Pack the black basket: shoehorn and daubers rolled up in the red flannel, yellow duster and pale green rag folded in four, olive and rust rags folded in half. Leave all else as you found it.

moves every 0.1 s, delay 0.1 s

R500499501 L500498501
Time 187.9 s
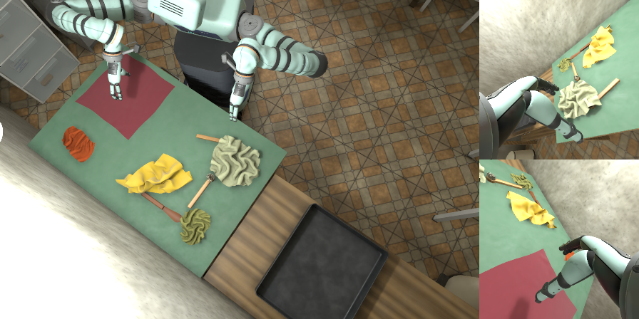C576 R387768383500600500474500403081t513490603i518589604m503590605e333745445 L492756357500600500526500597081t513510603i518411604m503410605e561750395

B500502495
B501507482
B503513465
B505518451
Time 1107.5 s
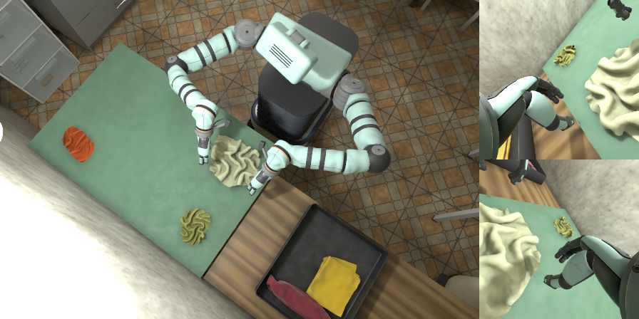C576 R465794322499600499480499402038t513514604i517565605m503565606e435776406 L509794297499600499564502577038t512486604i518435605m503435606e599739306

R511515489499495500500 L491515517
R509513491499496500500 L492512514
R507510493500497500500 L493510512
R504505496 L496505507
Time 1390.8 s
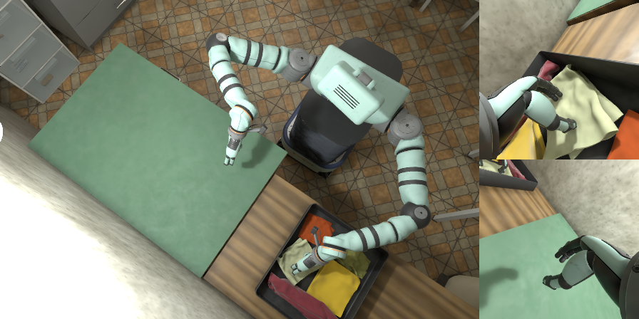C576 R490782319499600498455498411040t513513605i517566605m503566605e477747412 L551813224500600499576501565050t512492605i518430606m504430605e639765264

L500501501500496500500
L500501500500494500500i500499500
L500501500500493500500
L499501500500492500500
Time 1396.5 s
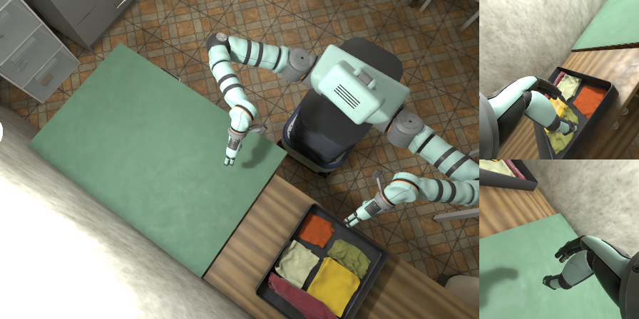C576 R490782319499600498455498411040t513513605i517566605m503566605e477747412 L591774265489599491576514564060t513497605i518425606m503424605e688747283

hold
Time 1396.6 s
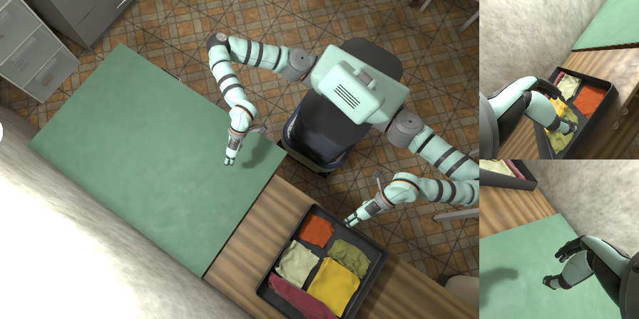C576 R490782319499600498455498411040t513513605i517566605m503566605e477747412 L591774265489599491576514564060t513497605i518425606m503424605e688747283

hold
hold
hold
hold
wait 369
done
